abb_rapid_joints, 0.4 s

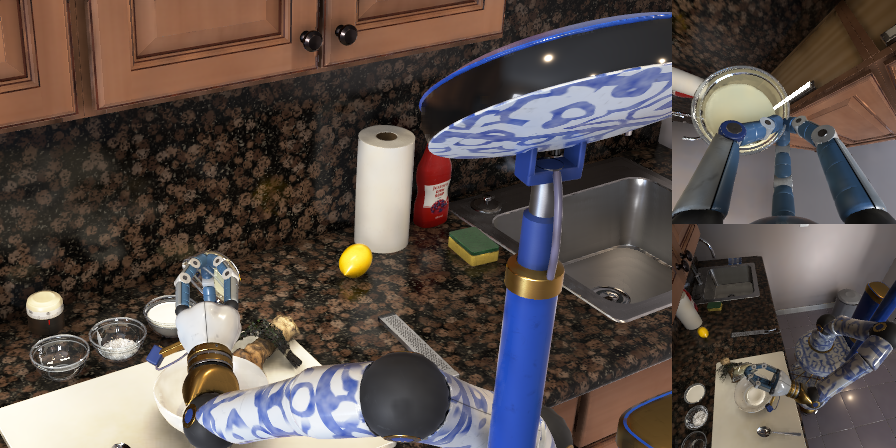R joints 70 -48 115 116 95 -69 -40, 468 258 303, 84 -39 38, -30 25 92, 0, tips 0 -10 145, 3 3 146, -6 2 146. Torso joints 520. Camera -767 848 1100, 74 -48 -47, -53 -85 3
MoveAbsJ [70.0,-48.3,115.5,116.0,95.5,-69.2,-39.9], vmax, fine, tool0;
g_MoveTo 0.0;
Set_thumb [0.0,-9.9,144.8];
Set_index [3.2,3.0,146.3];
Set_middle [-6.4,1.5,145.9];
Set_torso [519.5];

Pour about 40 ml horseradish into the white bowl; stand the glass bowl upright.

MoveAbsJ [70.9,-48.9,116.4,115.8,95.8,-68.9,-39.4], vmax, fine, tool0;
g_MoveTo 27.7;
Set_thumb [0.0,10.9,131.4];
Set_index [-25.6,-14.8,120.1];
Set_middle [22.2,-13.0,121.2];
